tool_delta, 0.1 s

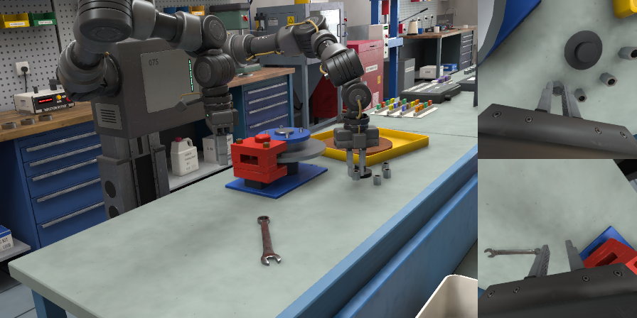R -64 318 1087, 0 100 0, -22 0 98, 32. L 289 423 1226, 0 100 0, 100 0 1, 18. Base. Camera 459, -2 29 96, 100 7 0

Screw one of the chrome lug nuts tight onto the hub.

R500500500500500500500 L508491457500500502492 B500500500
